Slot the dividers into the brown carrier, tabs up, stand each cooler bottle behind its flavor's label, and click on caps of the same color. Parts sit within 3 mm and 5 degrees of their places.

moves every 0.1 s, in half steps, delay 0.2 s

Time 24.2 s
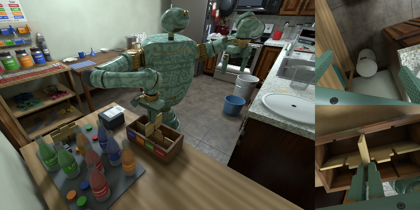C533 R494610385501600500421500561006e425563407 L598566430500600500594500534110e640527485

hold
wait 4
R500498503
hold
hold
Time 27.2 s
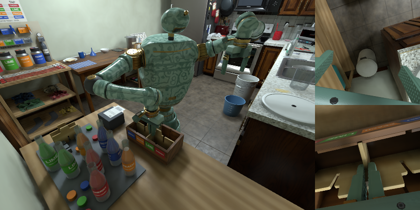C533 R494630385501600500421500562011e425573408 L598566430500600500594500534110e640527485

R498488501
R500474503
R491448502
R476422502
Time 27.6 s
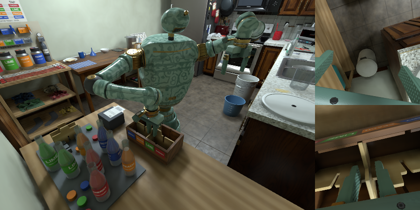C533 R494629385501600500421500562027e425573408 L598566430500600500594500534110e640527485

R449418504
R421434506500502500500
R401454508
R392472508
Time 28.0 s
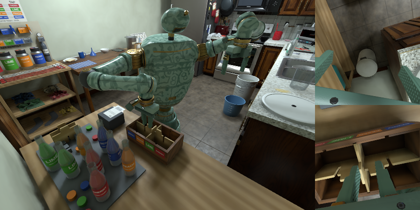C533 R486614386501600500421501562027e420566411 L598566430500600500594500534110e640527485

R387484507
R386494508
R386502508
R386506508
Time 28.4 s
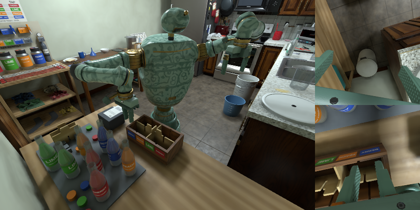C533 R464608387501600499422501562027e404562424 L598566430500600500594500534110e640527485

R386508508
R386510508501502502500
R386510508
R389510508
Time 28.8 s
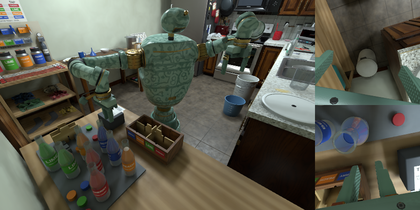C533 R439610388501600500422501562027e393561442 L598566430500600500594500534110e640527485

R389510508498502501500e481500558
R387510507
R387510507
R386512508
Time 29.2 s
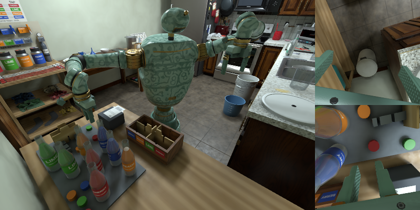C533 R412612390501600499423501563027e387561459 L598566430500600500594500534110e640527485

R389510508
R389510508e497500515
R396510507e498504504
R410508506
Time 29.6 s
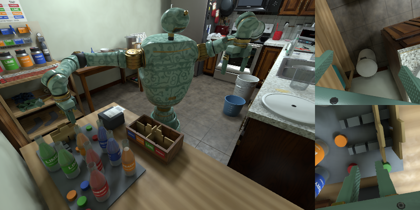C533 R391615391501600499423501563027e386559464 L598566430500600500594500534110e640527485

R432506503498502501500
R456504504
R477502501
R492500499501500502500
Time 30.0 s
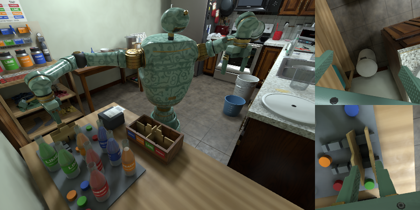C533 R374617392501600499423502564027e386560465 L597566430500600500594500534110e640527485

hold
hold
hold
hold
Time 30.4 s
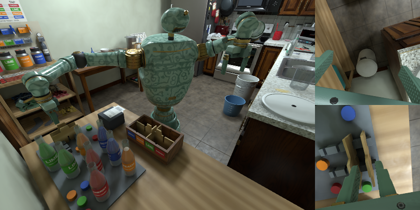C533 R372617392501600499423501564027e386559464 L598566430500600500594500534110e640527485

R500514500
R500532500
R500550500
R500560500
R500550500
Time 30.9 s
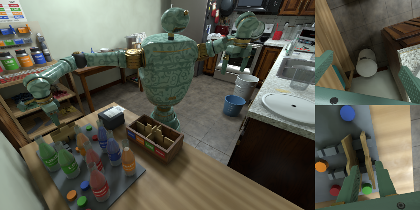C533 R372622392501600500423501564027e386560463 L598566430500600500594500534110e640527485

R498532501
R500514503
hold
hold
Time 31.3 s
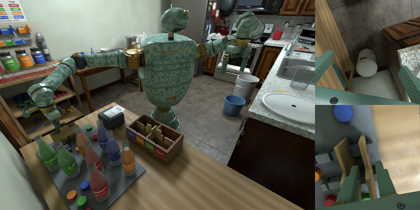C533 R372631392501600500423501564027e386561462 L598566430500600500594500534110e640527485

R500498500500500500474
hold
hold
hold
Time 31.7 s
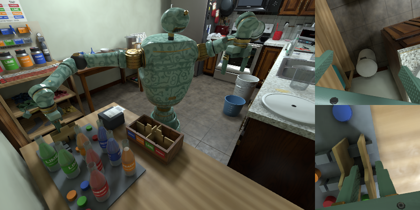C533 R372631392501600499423501564018e386561462 L598566430500600500594500534110e640527485

hold
hold
R500482500
R500460500e499502511
R503430503
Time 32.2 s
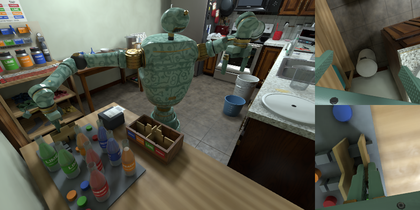C533 R372630392501600499423501564006e386561462 L598566430500600500594500534110e640527485

R507404502
R522394505
R539398506
R563414512
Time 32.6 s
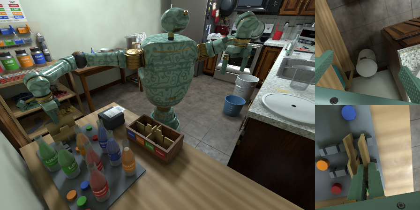C533 R373614392501600499423501564006e386560464 L597566430500600500594500534110e640527485

R585436517e499492511
R601462519e499502508
R609486520e500506503
R615500518e499510498
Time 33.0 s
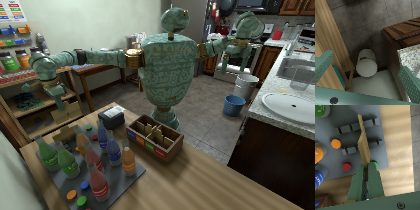C533 R388598395500600499423501564006e386556467 L598566430500600500594500534110e640527485

R616504516500498497500e501512483
R617504514
R616506509
R615506505
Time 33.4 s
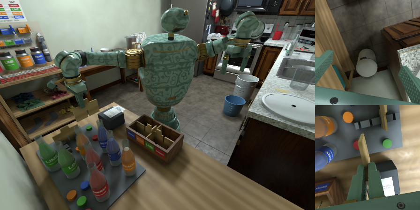C533 R411598399500600499423501563006e386558466 L598566430500600500594500534110e640527485

R616508504502498499500
R616508501
R617508495
R617508492
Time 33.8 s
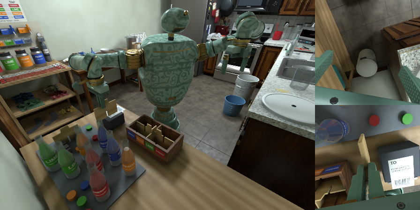C533 R436599400500600499422500563006e388559455 L598566430500600500594500534110e640527485

R616510491500498497500
R616512488e560504404
R613514488
R600518488
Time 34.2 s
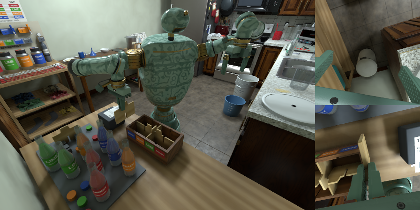C533 R460601398500600500422500562006e396561435 L598566430500600500594500534110e640527485

R583526490
R556526495
R530522498
R511514501
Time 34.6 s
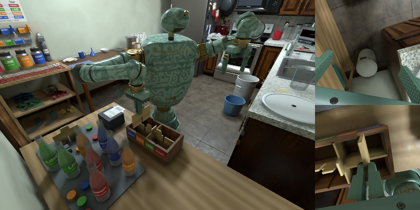C533 R479606395500600500422500562006e410563419 L598566429500600500594500534110e640527485

hold
hold
hold
R500502500
R500506500
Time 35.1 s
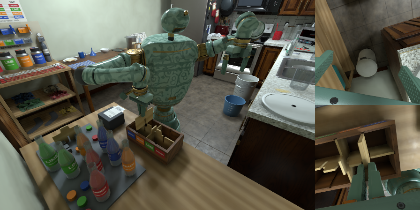C533 R482608395501600500422501562006e412564416 L598566430500600500594500534110e640527485

R500508500
R498510501
R498510501
R498508501
